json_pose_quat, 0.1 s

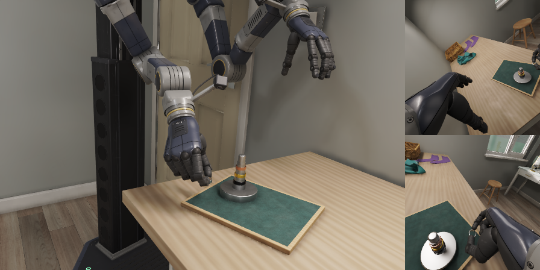R 527 -236 51, 37 24 -90, 55 -84 0, 6, tips 18 31 107, 18 61 108, 7 44 64, -10 41 57, -22 41 52. L 548 69 260, 3 -10 -99, -91 41 -7, 96, tips 15 12 123, 21 -106 124, 4 -106 125, -13 -107 122, -28 -104 102. Base. Camera 888 -683 323, -62 73 -29, 75 66 6
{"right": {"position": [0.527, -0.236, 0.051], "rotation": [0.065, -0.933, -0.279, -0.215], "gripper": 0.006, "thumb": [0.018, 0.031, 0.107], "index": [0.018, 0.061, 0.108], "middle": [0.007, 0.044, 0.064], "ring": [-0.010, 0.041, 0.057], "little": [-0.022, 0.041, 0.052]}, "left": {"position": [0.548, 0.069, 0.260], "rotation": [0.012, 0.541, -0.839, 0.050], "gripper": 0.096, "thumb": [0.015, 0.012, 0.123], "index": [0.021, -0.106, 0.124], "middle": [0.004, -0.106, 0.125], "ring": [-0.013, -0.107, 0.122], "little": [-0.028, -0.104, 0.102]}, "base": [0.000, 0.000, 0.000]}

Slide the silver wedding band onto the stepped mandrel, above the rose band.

{"right": {"position": [0.537, -0.211, 0.083], "gripper": 0.000, "thumb": [0.017, 0.035, 0.105], "index": [0.019, 0.055, 0.106], "ring": [-0.010, 0.042, 0.057], "little": [-0.021, 0.041, 0.051]}, "left": {"rotation": [0.012, 0.541, -0.839, 0.051]}}
